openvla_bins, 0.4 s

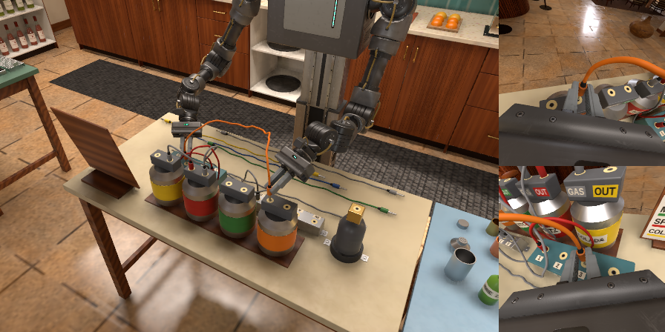R -239 -49 1354, 0 94 -34, -100 0 -1, 14. L 63 62 1029, -70 71 -9, -60 -50 63, 14. Base. Camera 935, 0 -77 -63

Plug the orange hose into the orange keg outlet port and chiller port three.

128 128 128 128 128 128 1 128 128 129 128 128 128 1 128 128 128
